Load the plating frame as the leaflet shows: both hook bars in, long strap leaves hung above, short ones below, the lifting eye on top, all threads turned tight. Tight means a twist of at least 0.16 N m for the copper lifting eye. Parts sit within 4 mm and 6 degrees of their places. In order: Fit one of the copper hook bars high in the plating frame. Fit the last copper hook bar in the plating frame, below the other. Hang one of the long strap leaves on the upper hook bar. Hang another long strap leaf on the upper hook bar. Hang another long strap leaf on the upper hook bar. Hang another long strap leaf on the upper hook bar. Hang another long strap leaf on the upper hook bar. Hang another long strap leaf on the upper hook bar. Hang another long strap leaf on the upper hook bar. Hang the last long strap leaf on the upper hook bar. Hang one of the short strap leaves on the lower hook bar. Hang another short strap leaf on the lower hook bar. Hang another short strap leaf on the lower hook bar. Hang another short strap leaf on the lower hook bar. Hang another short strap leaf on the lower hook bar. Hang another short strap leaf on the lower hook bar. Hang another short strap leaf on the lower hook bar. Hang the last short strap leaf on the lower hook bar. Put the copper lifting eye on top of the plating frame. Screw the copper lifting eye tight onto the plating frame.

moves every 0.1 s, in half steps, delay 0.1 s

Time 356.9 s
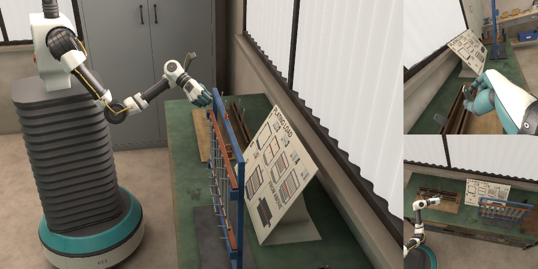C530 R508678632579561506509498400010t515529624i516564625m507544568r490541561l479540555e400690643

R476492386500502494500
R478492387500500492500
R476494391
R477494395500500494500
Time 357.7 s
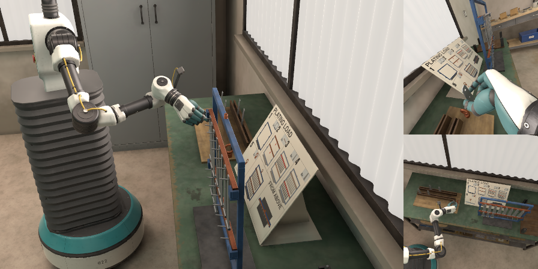C530 R501677594583555507509498400010t515529624i515564625m507544568r490541561l479540555e386669588

hold
hold
hold
hold
hold
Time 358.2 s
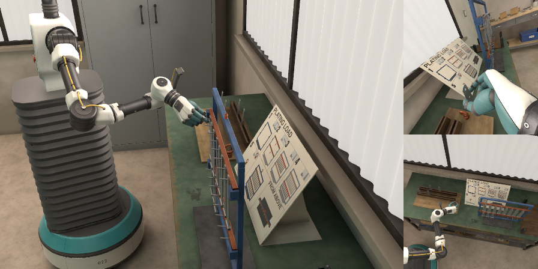C530 R501677593583555507509499400010t516529624i515564625m507544568r490541560l479540554e385664584

R499496502
Rt499504499
hold
hold
B499499500
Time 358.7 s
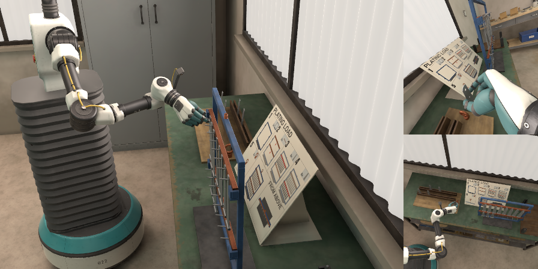C530 R501677593583555507509499400010t515529624i515564625m507544568r490541560l479540554e386665584

B498497500
B495493500
B492489500
B488486500
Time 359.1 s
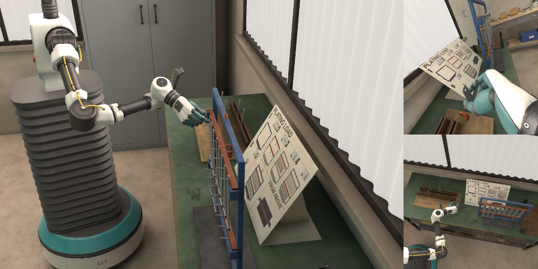C530 R501677592583555506509498400010t515529624i515564625m507544568r490541560l479540554e385665583

B486483500
B484479500
B481476500
B479474500
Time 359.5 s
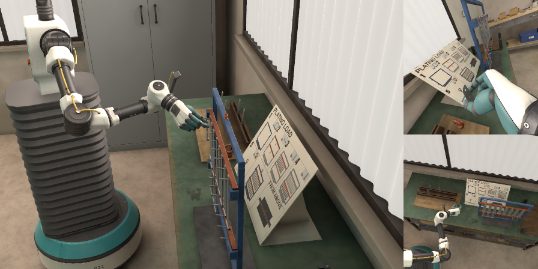C530 R498677583583555507509498400010t515529624i515564625m507544568r490541560l479540554e383664574

B477471500
R498496501 B476469500
B474467500
B473466500
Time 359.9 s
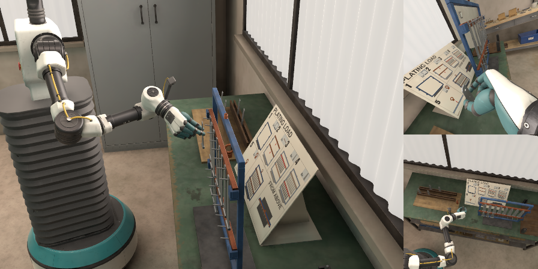C530 R494677568583555507509498400010t515529624i515564625m507544568r490541560l479540554e378665559

B472465500
B471464500
B471463500
B472464500
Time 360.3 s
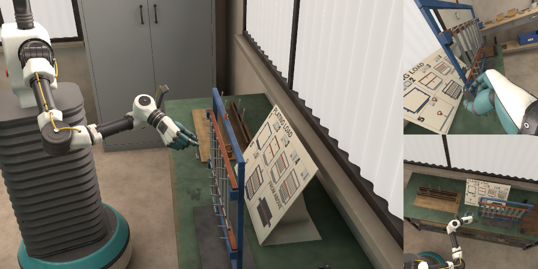C530 R488677549583555507509498400010t515529624i515564625m507544568r490541560l479540554e373665541

B472464500
B472465500
B473466500
B474468500
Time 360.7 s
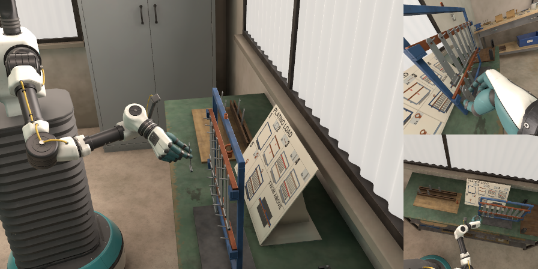C530 R483677531583555507509498400010t515529624i515564625m507544568r490541560l479540554e367665522

B475469500
B478471500
B480474500
B482477500
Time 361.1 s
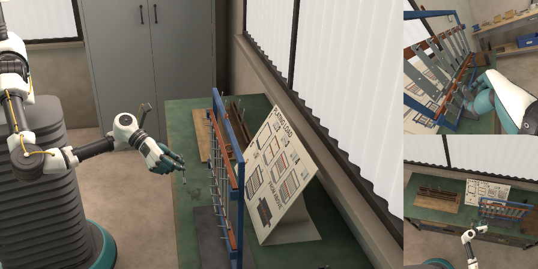C530 R478677514583555507509499400010t515529624i515564625m507544568r490541560l479540554e363665506

B484480501
B486483501
B489486500
B492490499
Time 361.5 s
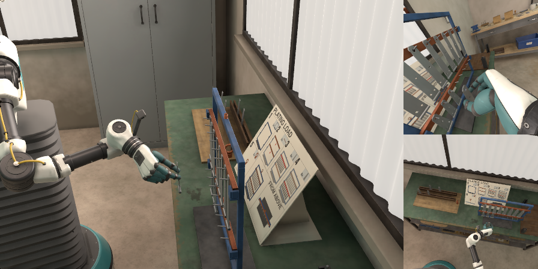C530 R475677504583555507509499400010t515529624i515564625m507544568r490541560l479540554e360665495

B495494500
hold
hold
Rt502504499
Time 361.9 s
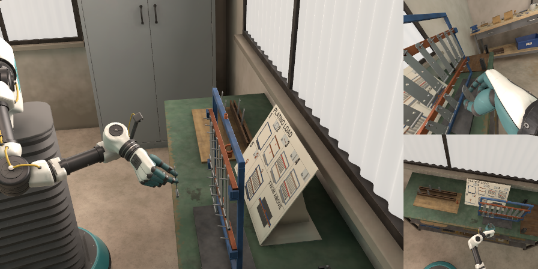C530 R473677500583555507509499400010t515529624i515564625m507544568r490541560l479540554e358665492

hold
hold
hold
hold
